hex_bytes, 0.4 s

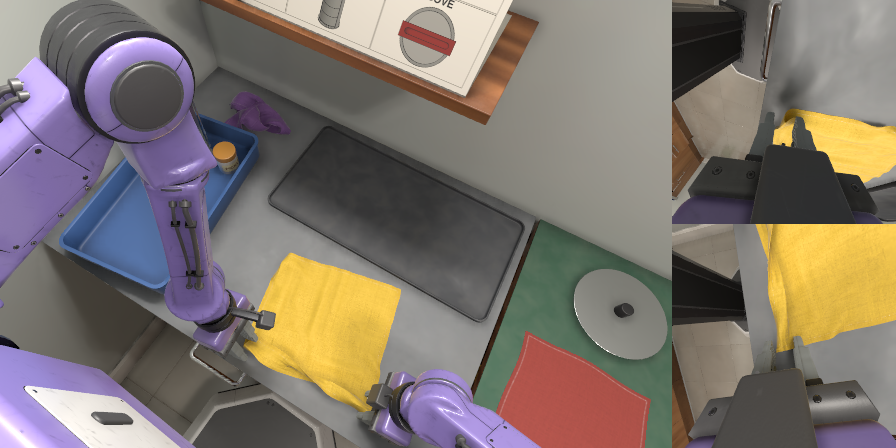R 91 766 24, -34 94 3, 42 12 90, 28. L -141 766 130, 20 96 -22, 41 13 90, 28. Base. Camera 798, 4 89 45, 100 -4 0

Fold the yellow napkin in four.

86A7566EA8DB7F984FB3D7BA7586E18F48027B8B42800800800
